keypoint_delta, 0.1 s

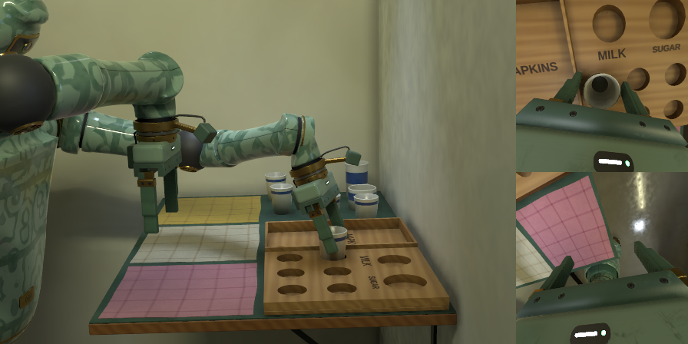R -163 300 1115, 0 100 0, -14 0 -99, 110. L 130 411 1302, 34 93 -12, -34 1 -94, 70. Base. Camera 467, -1 21 98, 100 4 0

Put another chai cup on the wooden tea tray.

R500500500 L501493501498501501498500501 B500500500
